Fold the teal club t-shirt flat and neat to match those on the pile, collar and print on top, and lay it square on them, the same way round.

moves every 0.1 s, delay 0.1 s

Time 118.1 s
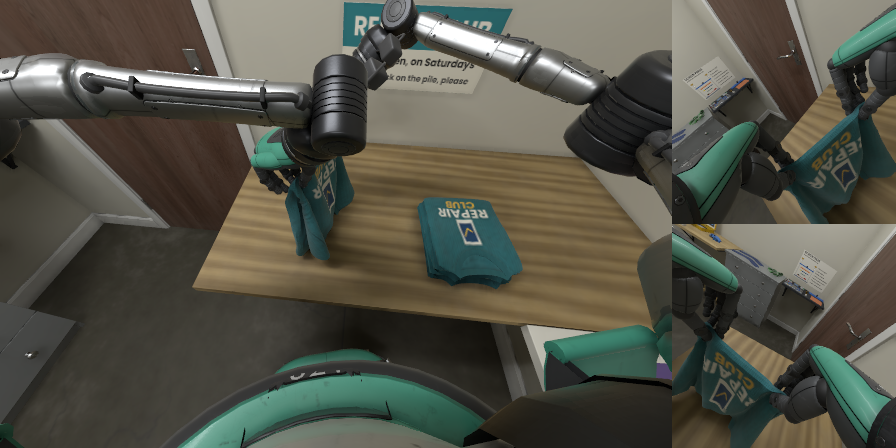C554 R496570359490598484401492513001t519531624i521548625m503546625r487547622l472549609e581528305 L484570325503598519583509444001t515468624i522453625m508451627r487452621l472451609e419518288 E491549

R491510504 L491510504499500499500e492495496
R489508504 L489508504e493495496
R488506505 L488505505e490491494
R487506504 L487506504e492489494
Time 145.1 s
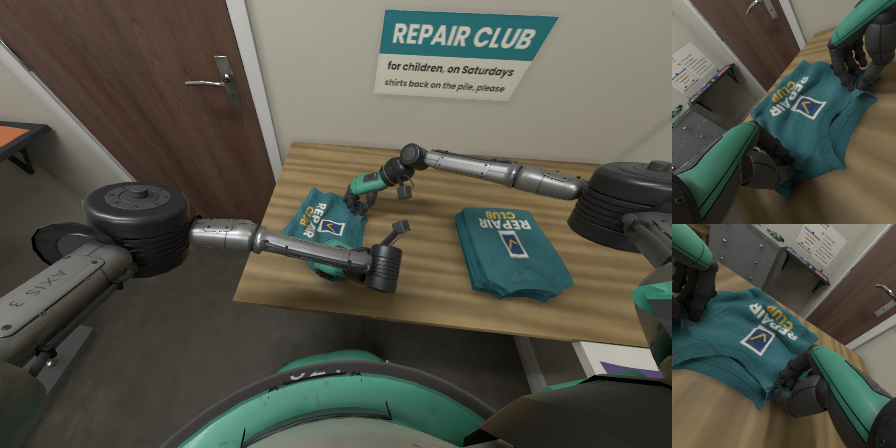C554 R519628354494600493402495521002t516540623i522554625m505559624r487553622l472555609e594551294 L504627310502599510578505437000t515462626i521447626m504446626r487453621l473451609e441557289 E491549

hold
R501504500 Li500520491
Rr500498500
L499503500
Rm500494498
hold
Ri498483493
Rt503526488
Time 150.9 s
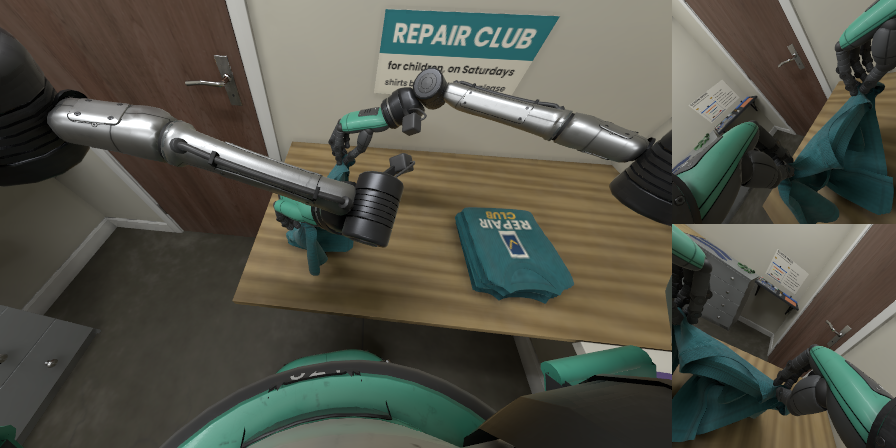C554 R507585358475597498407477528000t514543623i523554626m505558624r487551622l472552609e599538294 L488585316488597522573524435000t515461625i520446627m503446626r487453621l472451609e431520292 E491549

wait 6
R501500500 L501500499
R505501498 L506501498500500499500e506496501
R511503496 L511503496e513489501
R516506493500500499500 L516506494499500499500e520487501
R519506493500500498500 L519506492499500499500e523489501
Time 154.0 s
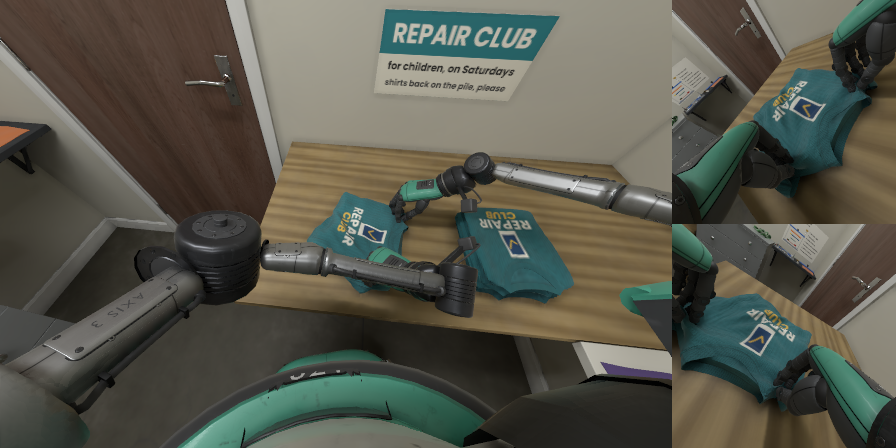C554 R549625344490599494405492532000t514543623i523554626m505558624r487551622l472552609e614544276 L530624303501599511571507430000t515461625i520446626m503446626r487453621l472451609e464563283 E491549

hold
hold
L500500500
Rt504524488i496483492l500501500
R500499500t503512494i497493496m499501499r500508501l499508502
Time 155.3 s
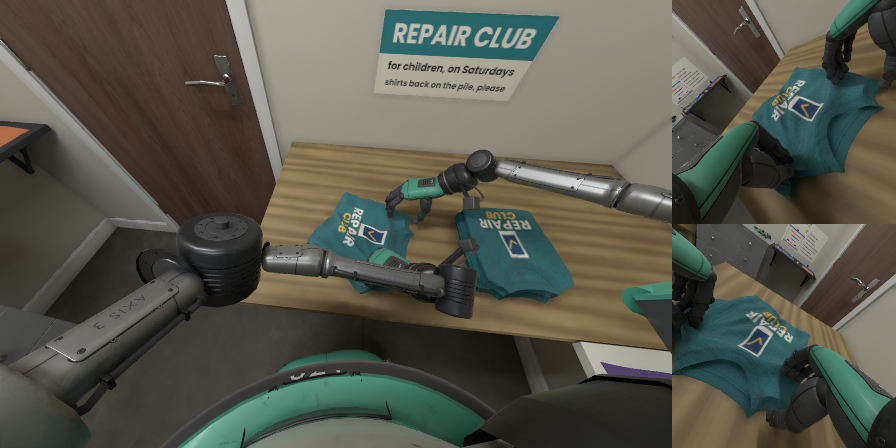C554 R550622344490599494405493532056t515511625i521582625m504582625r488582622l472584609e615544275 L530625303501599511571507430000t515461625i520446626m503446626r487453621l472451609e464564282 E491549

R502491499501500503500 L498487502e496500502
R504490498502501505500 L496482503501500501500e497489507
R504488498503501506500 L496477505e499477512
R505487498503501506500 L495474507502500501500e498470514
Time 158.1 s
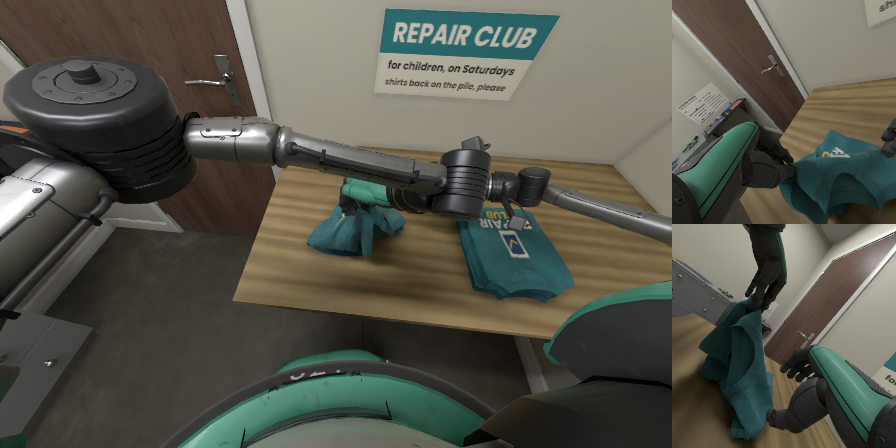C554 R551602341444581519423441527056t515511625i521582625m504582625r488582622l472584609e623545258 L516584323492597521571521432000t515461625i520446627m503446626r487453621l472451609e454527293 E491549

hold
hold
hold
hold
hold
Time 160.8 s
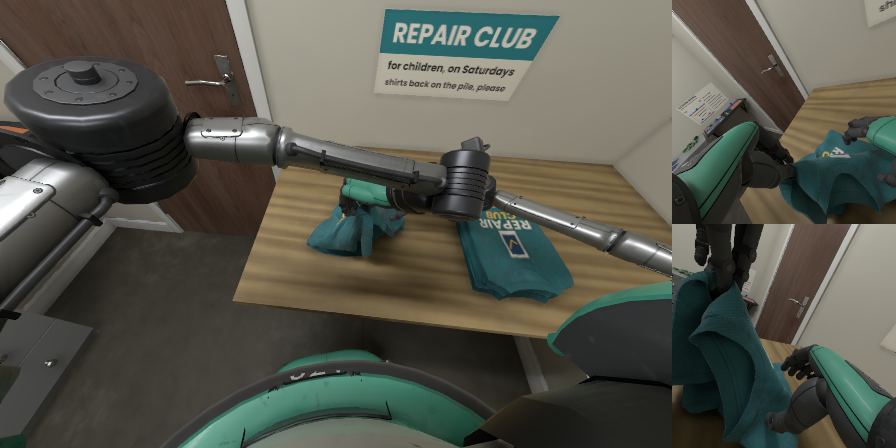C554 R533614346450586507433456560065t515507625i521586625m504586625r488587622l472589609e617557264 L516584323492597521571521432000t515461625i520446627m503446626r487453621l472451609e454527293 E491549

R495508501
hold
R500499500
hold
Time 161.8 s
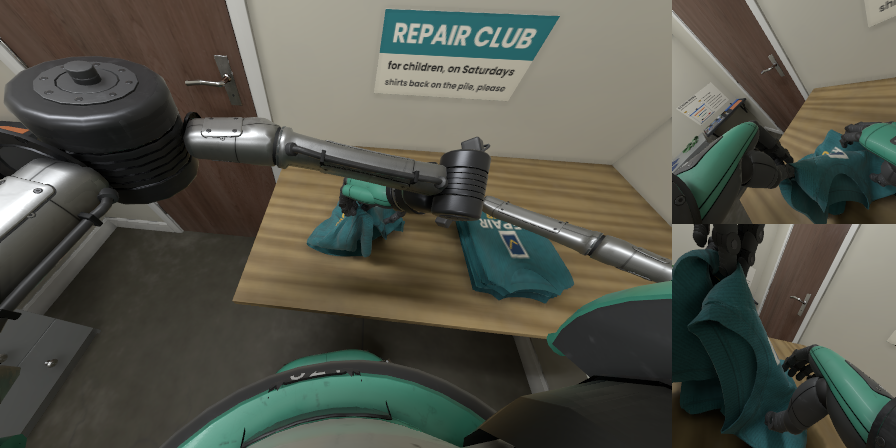C554 R531618347450586507434456561060t515509625i521584625m504584625r488584622l473586609e615560265 L516584323492597521571521432000t515461625i520446627m503446626r487453621l472451609e454527293 E491549

Rt500504500i500495500m500495500r500495500l500495500
Rt500504500i500495500m500495500r500495500l500495500
Rt500504500i500495500m500495500r500495500l500496500
Rt500504500i500495500m500495500r500495500l500495500
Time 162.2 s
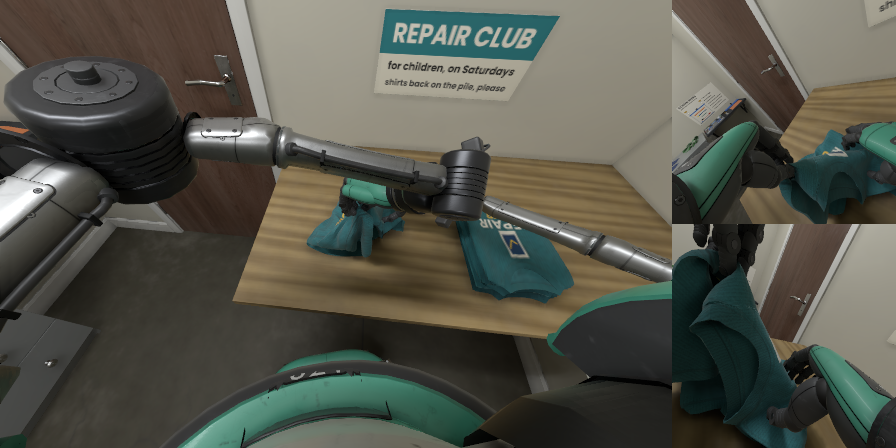C554 R531618347450586507434456561048t515514625i521576625m504577625r488577622l473579609e615560265 L516584323492597521571521432000t515461625i520446627m503446626r487453621l472451609e454527293 E491549

Rt500504500i500495500m500495500r500495500l500495500
Rt500505500i500495500m500495500r500495500l500495500
Rt499505500i500495500m500495500r500495500l500495500
Rt499505500i500495500m500495500r500495500l500495500
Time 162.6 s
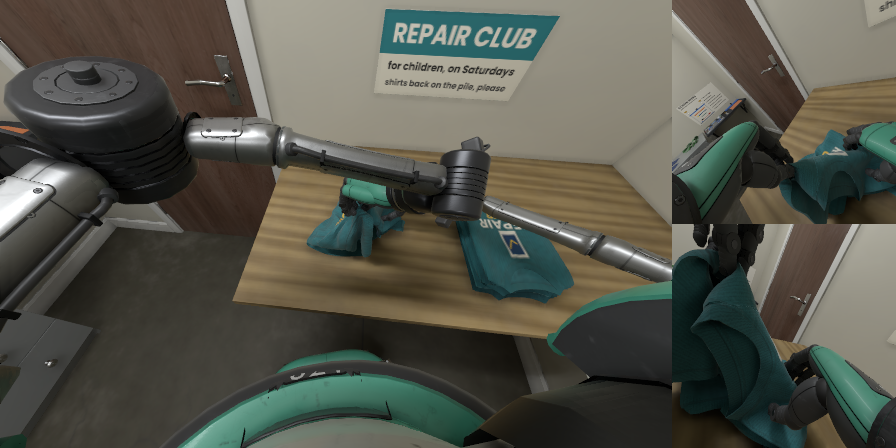C554 R531618347450586507434456561036t516519625i521570625m504571625r488571622l473573609e615560265 L516584323492597521571521432000t515461625i520446627m503446626r487453621l472451609e454527293 E491549

Rt500505500i500495500m500495500r500495500l500495500
Rt500506500i500495500m500495500r500495500l500495500
Rt500506500i500495500m500495500r500495500l500495500
Rt500506500i500495500m500495500r500495500l500495500
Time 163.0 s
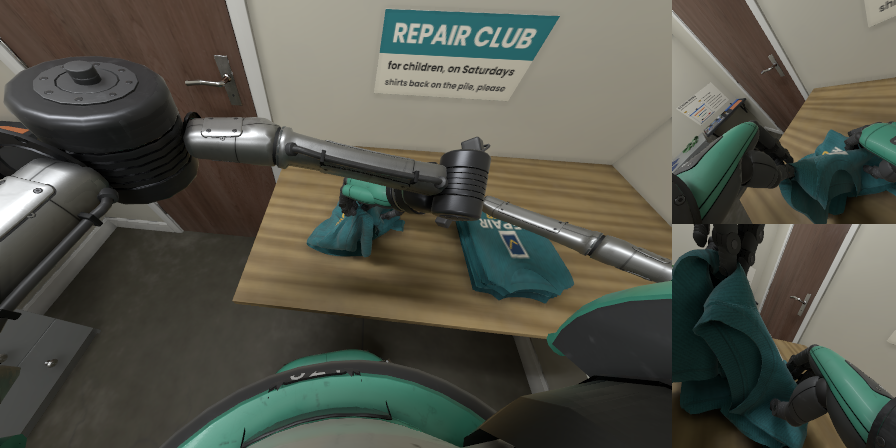C554 R531618347450586507434456561024t515526625i521564625m504564625r488565622l472566609e615560265 L516584323492597521571521432000t515461625i520446627m503446626r487453621l472451609e454527293 E491549

Rt500506500i500495500m500495500r500495500l500495500
Rt500506500i500495500m500495500r500495500l500495500
Rt500506500i500495500m500495500r500495500l500495500
Rt500506500i500495500m500494500r500495500l500495500
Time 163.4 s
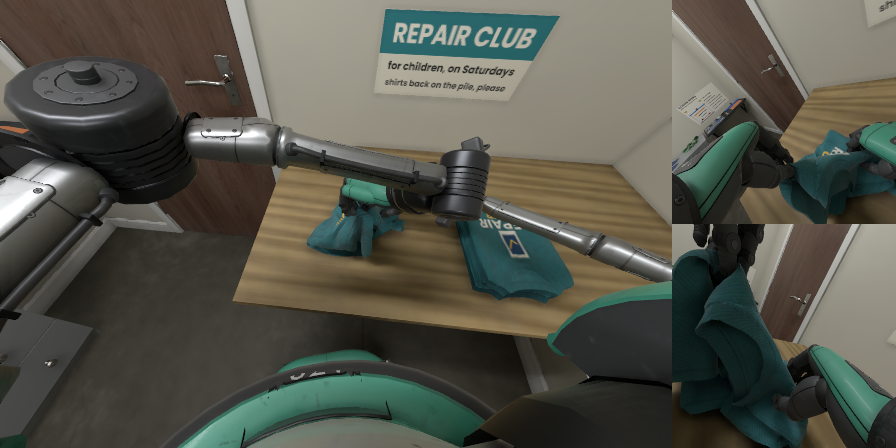C554 R531618347450586507434456561010t515533625i521558625m504558626r488558622l472560609e615560265 L516584323492597521571521432000t515461625i520446627m503446626r487453621l472451609e454527293 E491549

Rt500506500i500495500m500494500r500495500l500494500
Rt500506500i500494500m500494500r500495500l500494500
Rt500507499i500494499m500494499r500495500l501494500
Rt500510499i500493498m500494499r500494500l501495500
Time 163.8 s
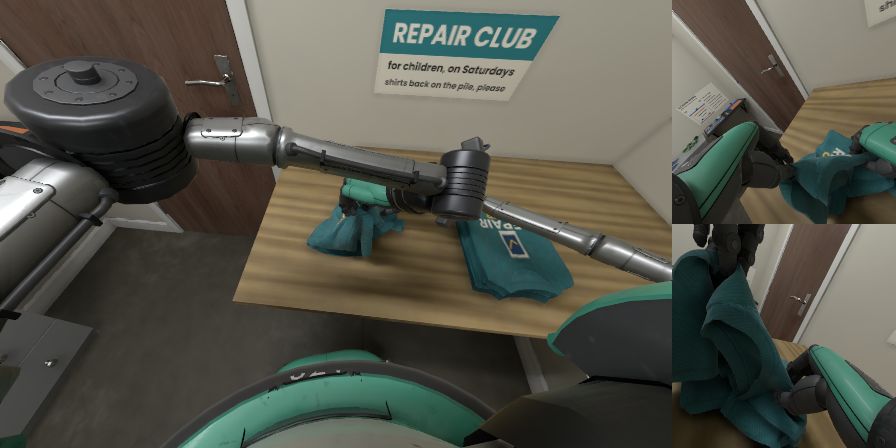C554 R531618347450586507434456561002t515536626i521553626m504552626r488552622l472553609e615560265 L516584323492597521571521432000t515461625i520446627m503446626r487453621l472451609e454527293 E491549

Rt500512497i499494498m500496498
Rt502524491i498488495m501493496
Rt503534484i497481492m501490494
Rt504536483i498480491m501489494
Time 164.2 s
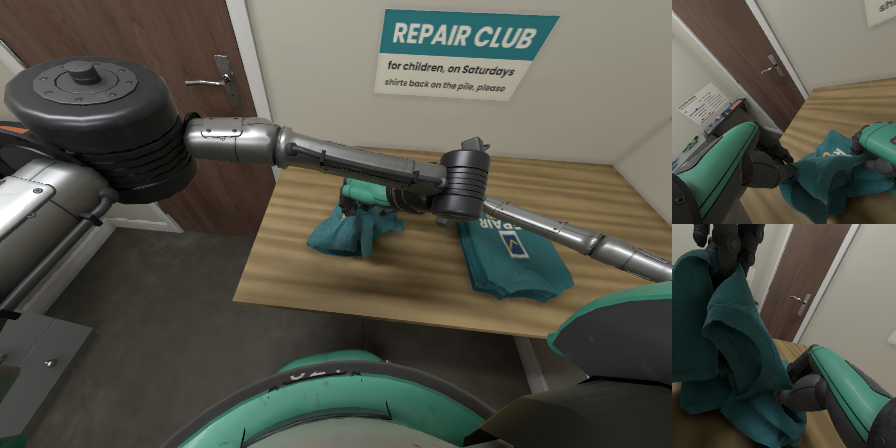C554 R531618347450586507434456561000t515538626i521552626m504552626r488547622l473549609e615560265 L516584323492597521571521432000t515461625i520446627m503446626r487453621l472451609e454527293 E491549

hold
hold
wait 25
R499500501 L499499501 B499499500
R497500502 L497499502 B497498500
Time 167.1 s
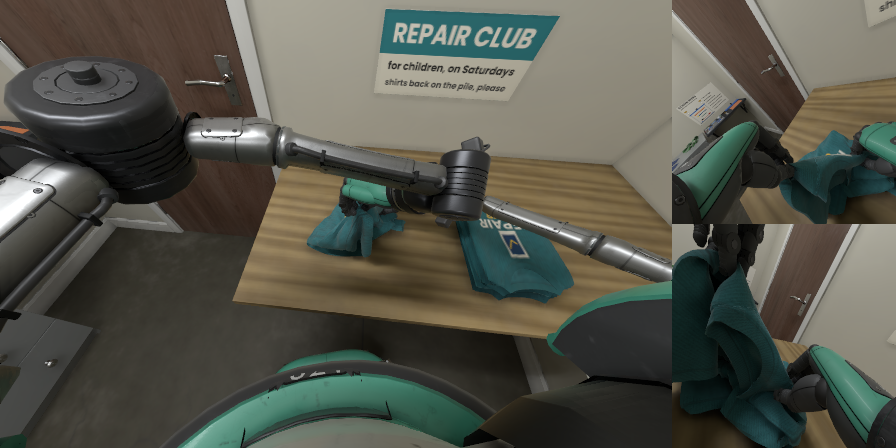C554 R531618347450586507434456561000t515539625i521553626m502551626r488547622l473549609e615560265 L516584323492597521571521432000t515461625i520446627m503446626r487453621l472451609e454527293 E491549

R495499504 L496499504 B495497500
R495499504 L495500504 B494496500
R493499505 L494500505 B493494500
R492500506 L492500507 B492493500
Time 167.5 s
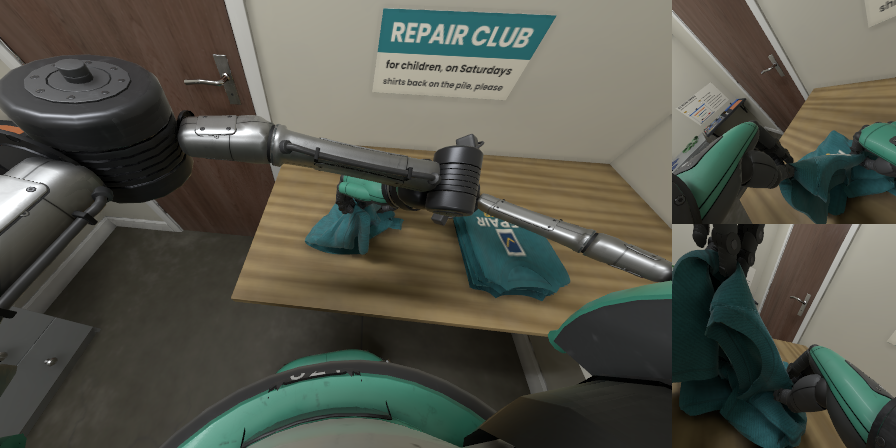C554 R529618348450586507434456561000t515539625i521553626m502551626r488547622l473549609e614561266 L514584325492597521571520432000t515461625i520446627m503446626r487453621l472451609e452527294 E491549

R491499509 L491499508 B490492500
R491499509 L490499508 B489492500
R489499509 L489499509 B488491500
R488499510 L489499510 B488491500
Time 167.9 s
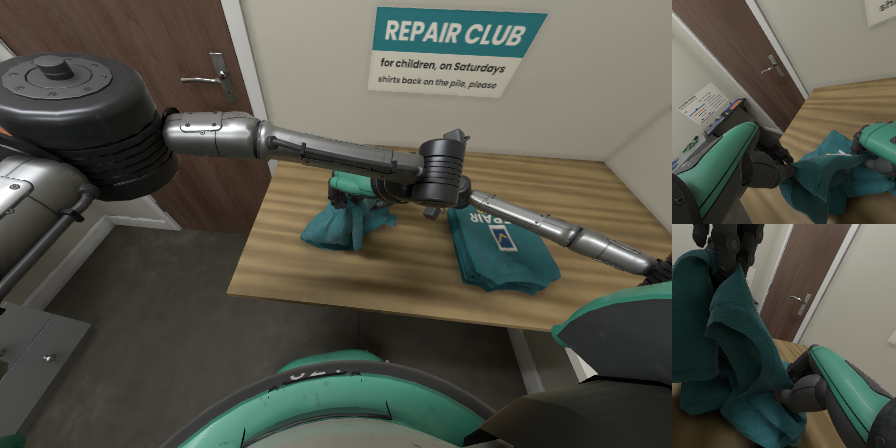C554 R525618352450586507434456561000t515539625i521553626m502551626r488547622l473549609e611562269 L510584328492597521571520432000t515461625i520446627m503446626r487453621l472451609e448527294 E491549

R488500511e491503512 L488499511 B487490501
R488500511e491502512 L487500511 B486489501
R488499512e490502512 L487500511 B486489500
R487499512e489504512 L487499511 B486489500
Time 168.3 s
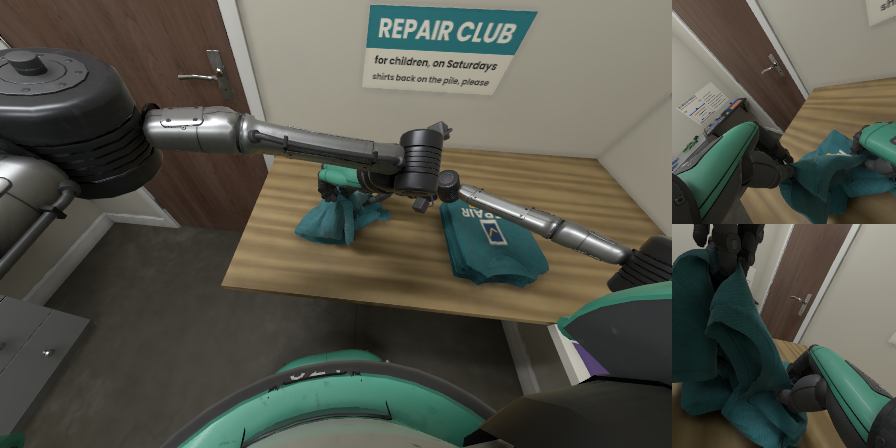C554 R521618356450586507434456561000t515539625i521553626m502551626r488547622l473549609e607564274 L505584332492597521571520432000t515461625i520446627m503446626r487453621l472451609e444526294 E491549

R487500511e488504511 L487499511e490495499 B486490500
R486500511e488504511 L486500512 B486489500
R487498511e489502510 L488499511 B486490500
R489500510e489503510 L488500510 B487490500
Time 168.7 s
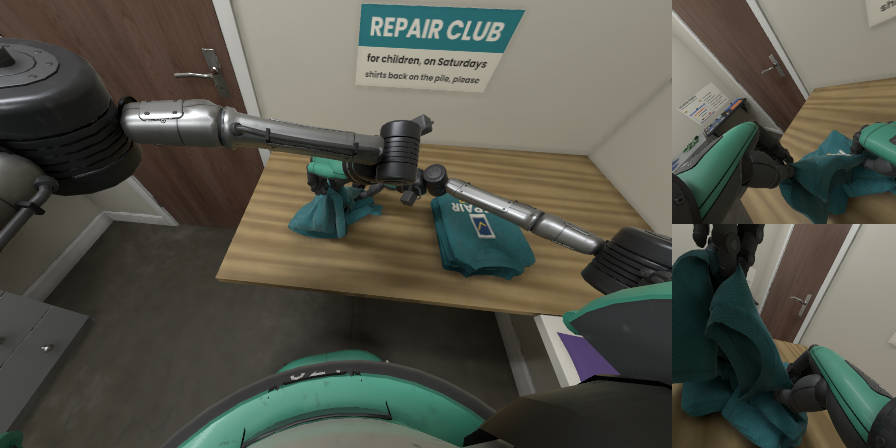C554 R515618361450586507434456561000t515539625i521553626m502551626r488547622l473549609e602565279 L500584337492597521571521432000t515461625i520446627m503446626r487453621l472451609e440525294 E491549

R489500510e489502510 L490499510 B488491500
R489499510 L489499509 B489491500
R490500509 L490500509 B490492501
R492500508 L491500507 B491493500
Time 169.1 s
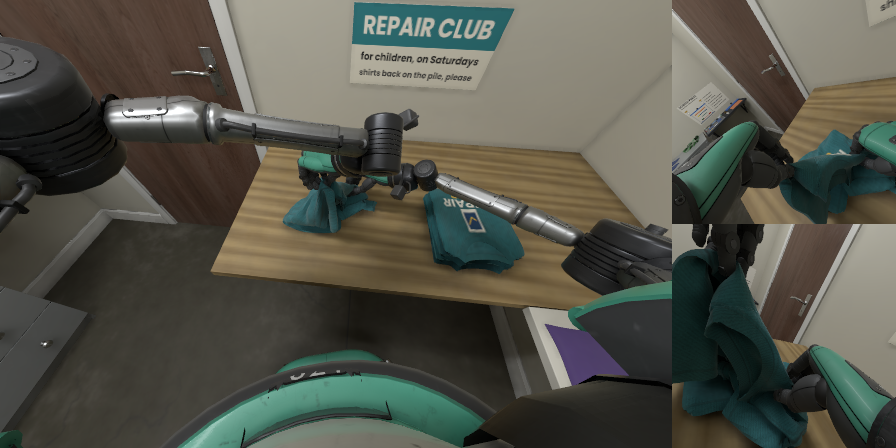C554 R511618365450586507434456561000t515539625i521553626m502551626r488547622l473549609e598566283 L496584341492597521571521432000t515461625i520446627m503446626r487453621l472451609e436524294 E491549

R493499506 L493499506 B492494500
R494499505 L494500505 B493495500
R495500504 L495499504 B494496500
R497500503 L496500503 B496497500
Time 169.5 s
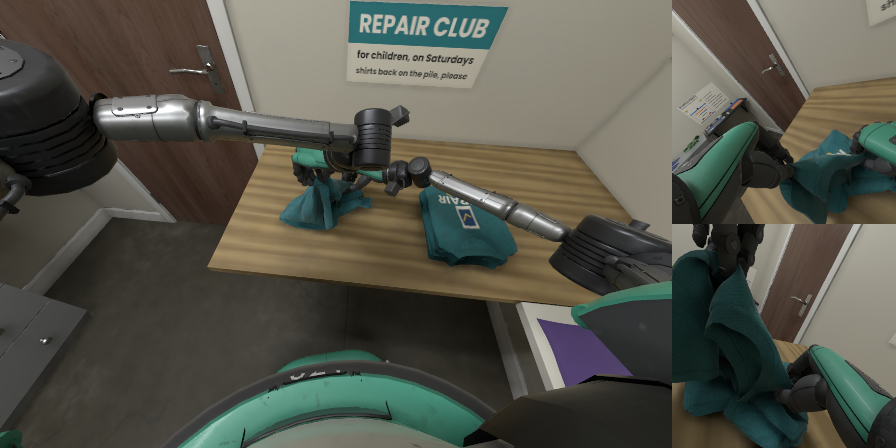C554 R508618368450586507434456561000t515539625i521553626m502551626r488547622l473549609e595567285 L493584344492597521571521432000t515461625i520446627m503446626r487453621l472451609e434524293 E491549

R497500502
L499500501
hold
hold
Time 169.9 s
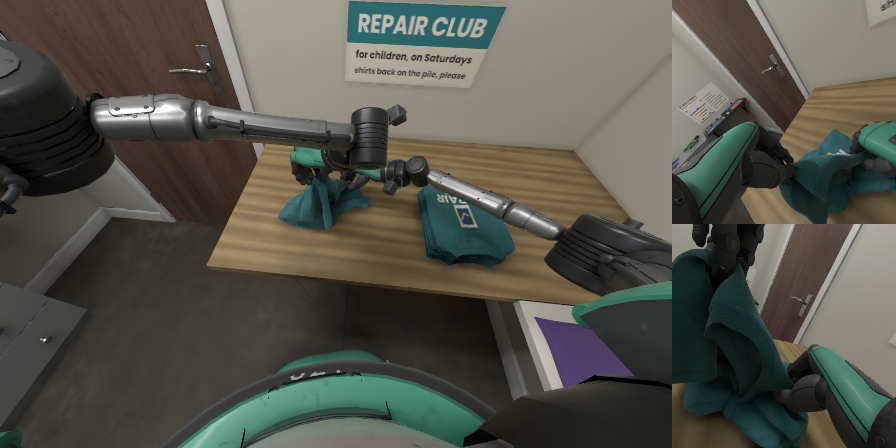C554 R507618368450586507434456561000t515539625i521553626m502551626r488547622l473549609e594567285 L492584344492597521571521432000t515461625i520446627m503446626r487453621l472451609e434524293 E491549

hold
hold
hold
hold
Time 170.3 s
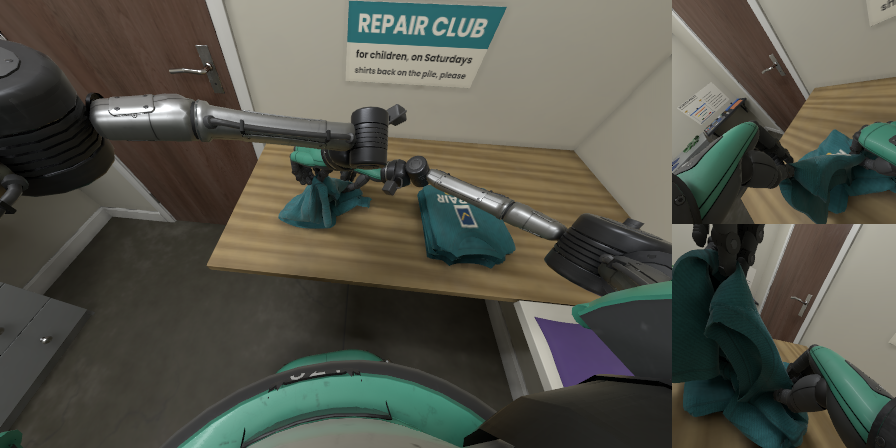C554 R507618368450586507434456561000t515539625i521553626m502551626r488547622l473549609e594567285 L492584344492597521571521432000t515461625i520446627m503446626r487453621l472451609e434524293 E491549

hold
hold
hold
hold
hold
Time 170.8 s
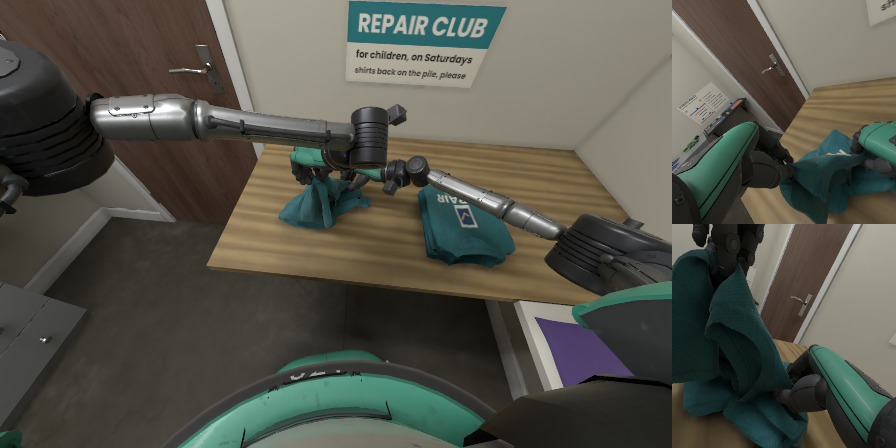C554 R508618368450586507434456561000t515539625i521553626m502551626r488547622l473549609e594567285 L493584344492597521571521432000t515461625i520446627m503446626r487453621l472451609e434524293 E491549

hold
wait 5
R499493503501500500500 L499497500501500501500
R497485506 L498495499502501502500
R496478509502500501500 L497493499504501502500
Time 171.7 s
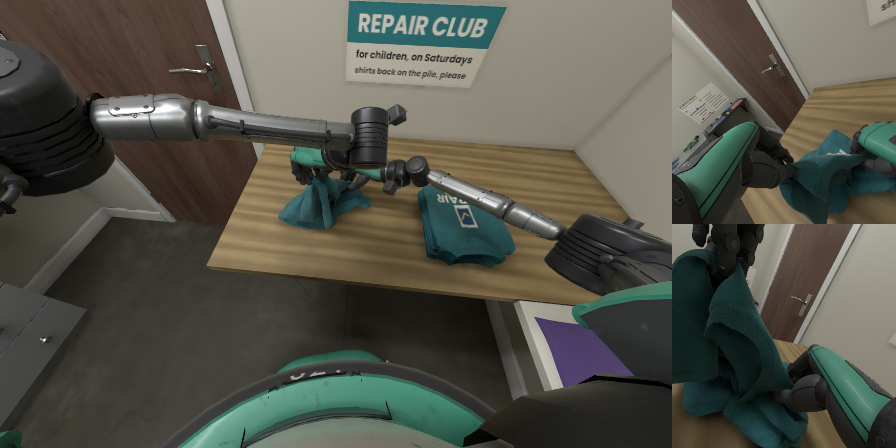C554 R507618369450586507434456561000t515539625i521553626m502551626r488547622l473549609e594567285 L492584344491597521571521432000t515461625i520446627m503446626r487453621l472451609e434524293 E491549

R495477509503499501500 L496492499504501502500
R495474511503499500500 L495490500505501502500
R494472512503500500500 L495489499505501503500
R494470512503500501500 L494488499505501504500
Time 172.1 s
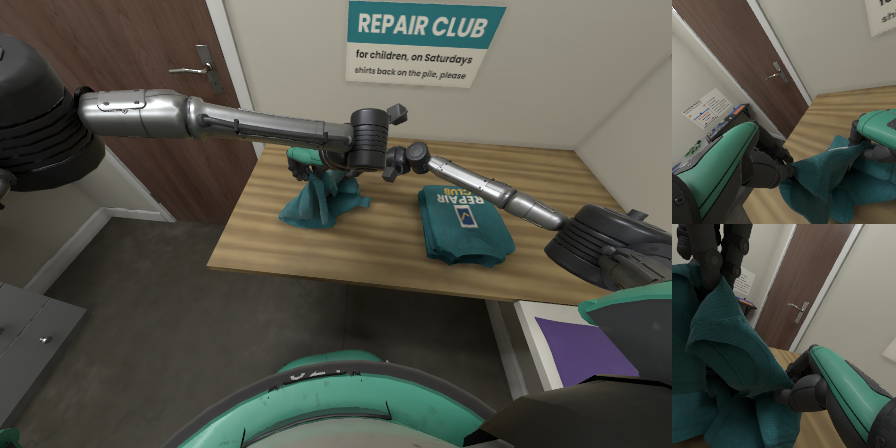C554 R506609373449585510434454559000t515539625i521553626m502551626r488547622l473549609e594564288 L491581344489596527569527433000t515461625i520446627m503446626r487453621l472451609e433522292 E491549

R493469512504499501500 L494487499505501504500
R493466512504499501500e497486510 L493486500506501504500
R492465512504500501500 L492485500507501504500
R491465512504500501500 L491482500507501504500
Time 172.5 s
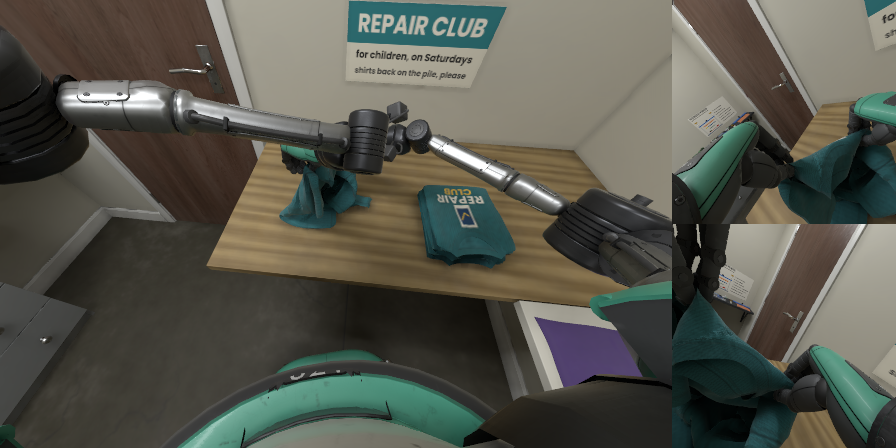C554 R503596378448584513434450556000t515539625i521553626m502551626r488547622l473549609e592560291 L488576345484593534566535434000t515461625i520446627m503446626r487453621l472451609e431520292 E491549

R491465511504500502500 L491481500506501504500
R490463510504500503500 L490478501505500505500e494485496
R490462508504501504500 L489476501505499505500e495482496
R489462507504501505500 L488473502505499505500
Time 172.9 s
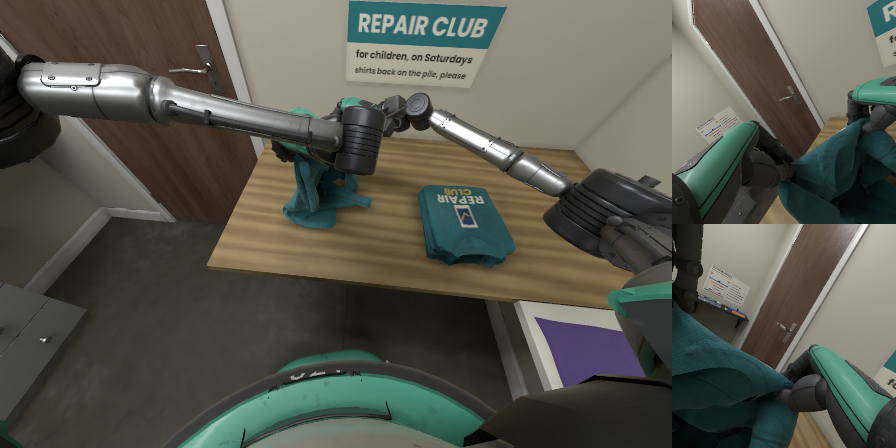C554 R499582383446582518435446553000t515539625i521553626m502551626r488547622l473549609e590555295 L484568345480588542563545437000t515461625i520446627m503446626r487453621l472451609e429515291 E491549

R488461507504501505500 L487471502505499504500
R486462506504501504500 L485471502505499505500e493480492
R485461506504501504500 L484469503506499505500e497471489
R484462504504501505500 L484468503506499505500e499463485
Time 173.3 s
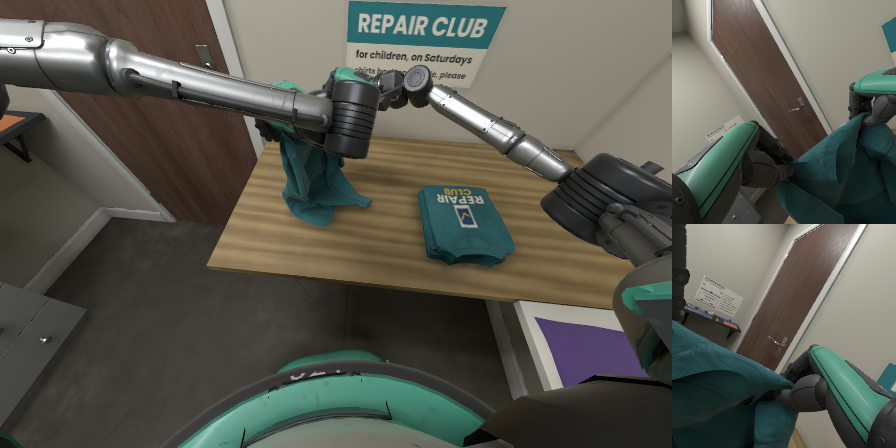C554 R494567386441578523439439551000t515539625i521553626m502551626r488547622l473549609e588552298 L479557346474584548561553441000t515460625i520446627m503446626r487453621l472451609e426508288 E491549

R484464504504501505500 L484467503506499505500e500462482
R483464504504501505500 L483467504505499505500e498469483
R482466505504501505500 L482469504505498505500
R480468505504501505500e488487508 L481471504505498504500
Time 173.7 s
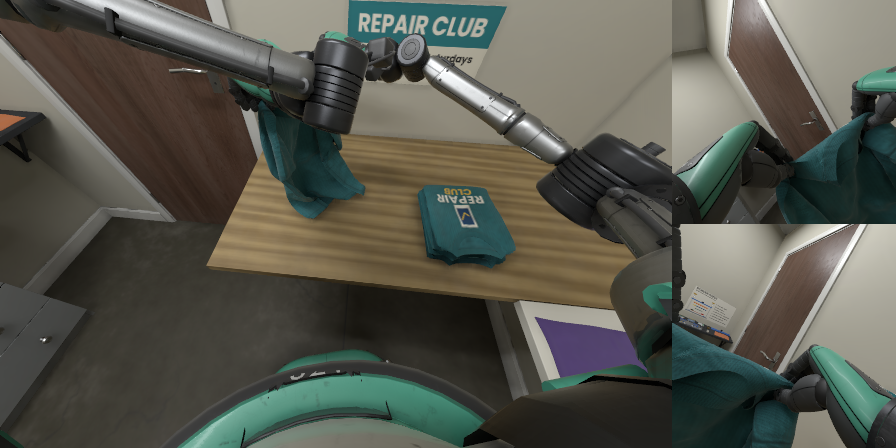C554 R488552388437573528444433548000t515539625i521553626m502551626r488547622l473549609e585547301 L472544348467577554557562446000t515460625i520446627m503446626r487453621l472451609e425494282 E491549

R480471505504501505500e487488508 L479473505506499505500
R480472506503501504500e484489508 L479475505505500504500
R479474506503501504500 L479476505504500504500
R479476507503501503500 L478478505504500503500
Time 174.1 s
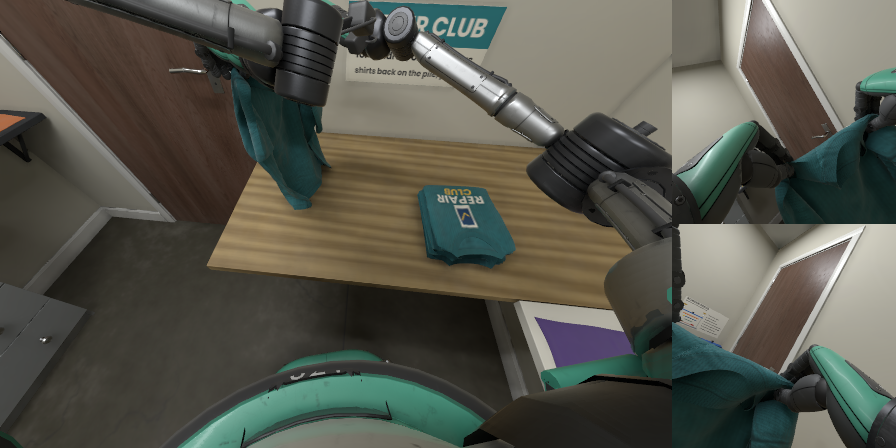C554 R480540391433567532449427545000t515539625i521553626m502551626r488547622l473549609e579543304 L464533351462571559554569452000t515460625i520446627m503446626r487453621l472451609e421489277 E491549

R478478507502501503500 L477480506503500502500
R477480507502501503500 L476481506503500502500
R476481507 L475482506502500502500e484494485
R476483506502500502500 L476484506502500502500
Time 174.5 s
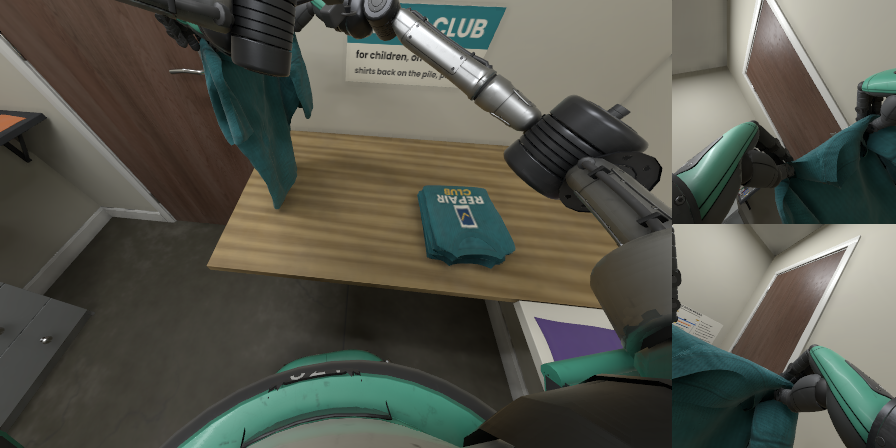C554 R471531394431563535453424544000t515540625i521553626m502551626r488547622l473549609e570540307 L455524354460567562552573455000t515460625i520445627m503446626r487453621l472451609e414487272 E491549

R476483506502500502500 L476484506502501502500
R477486506501501503500i498479491 L477486506502501502500
R478486506501501503500 L477487506502500501500
R479489505 L479489506502500501500
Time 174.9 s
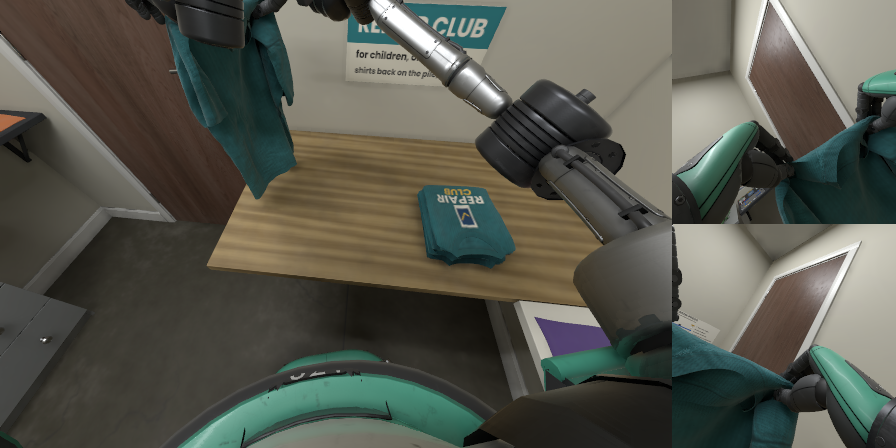C554 R461525397429560536455422542000t515540625i521553626m502551626r488547622l473549609e559537309 L445518356458565564549575456000t515460625i520445627m503446626r487453621l472451609e408486267 E491549

R481491505502501501500 L480489505502500501500e489499489
R482491505502501502500 L482491505502501501500e491499490
R484492504 L483492504502500501500
R485493504 L485493504
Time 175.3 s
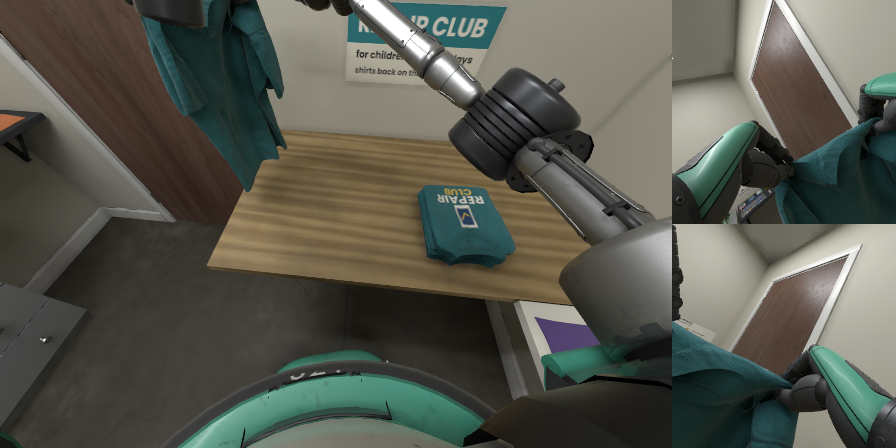C554 R453521399428558538457420541000t515539625i522553626m502550626r488547622l473549609e549534309 L437514359458562566548577458000t515460625i520445627m503446626r487453621l472451609e403486263 E491549

R488494503501500501500 L487494503501500501500
R492496502 L492496502
hold
hold
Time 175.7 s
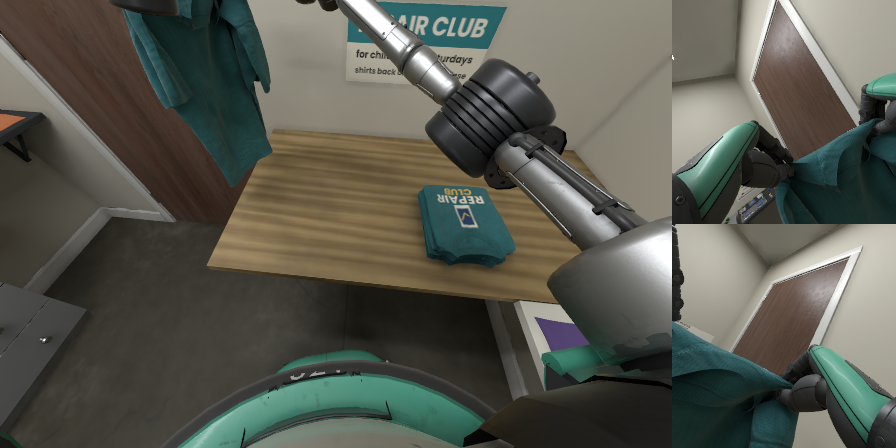C554 R448518400427557538458419540000t515539625i522553626m502550626r488547622l473549609e542533309 L431511360457561566547578459000t515460625i520445627m503446626r487453621l472451609e401487260 E491549

hold
hold
hold
hold
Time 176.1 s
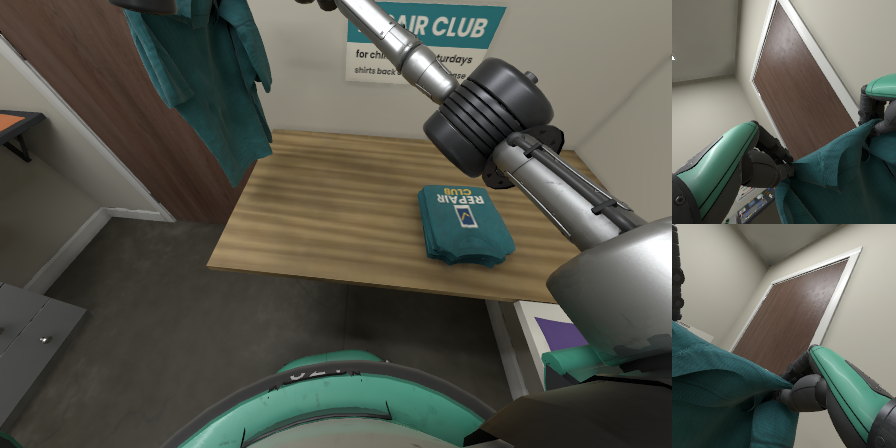C554 R448518400427557538458419540000t515539625i522553626m502550626r488547622l473549609e541532309 L431511360457561567547578459000t515460625i520445627m503446626r487453621l472451609e400487260 E491549

hold
hold
hold
hold
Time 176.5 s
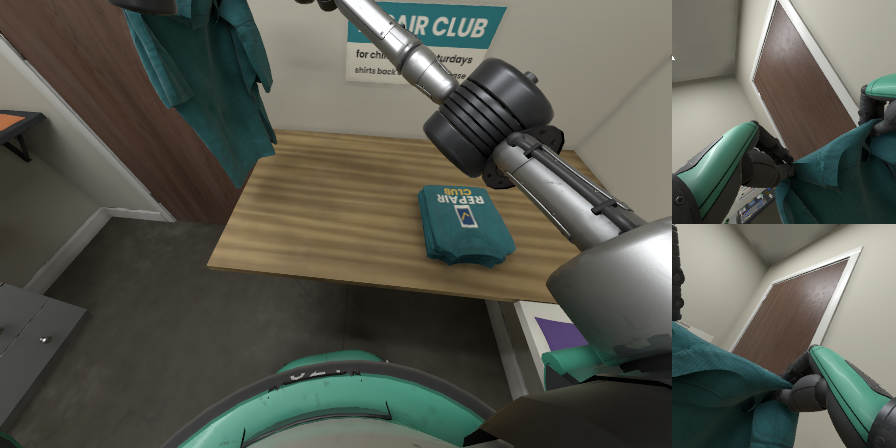C554 R448518400427557538458419540000t515539625i522553626m502550626r488547622l473549609e542532309 L431511360457561567547578459000t515460625i520445627m503446626r487453621l472451609e401487261 E491549

hold
hold
hold
hold
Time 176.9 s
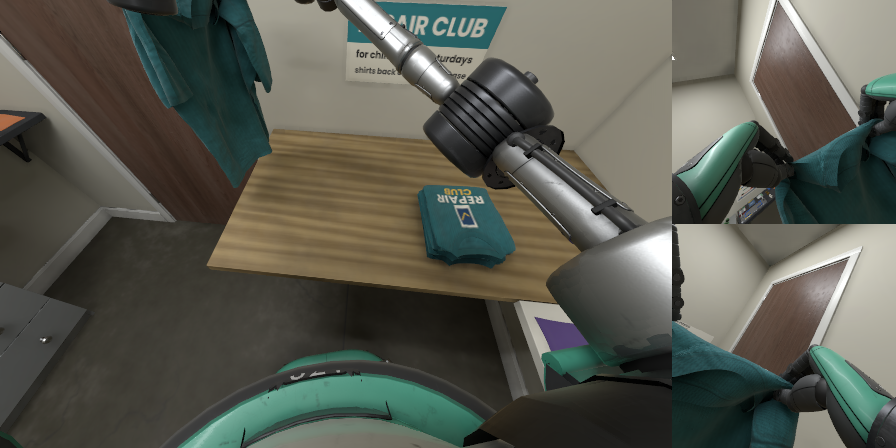C554 R448518400427557538458419540000t515539625i522553626m502550626r488547622l473549609e542532309 L431511360457561567547578459000t515460625i520445627m503446626r487453621l472451609e401487261 E491549

hold
hold
hold
hold
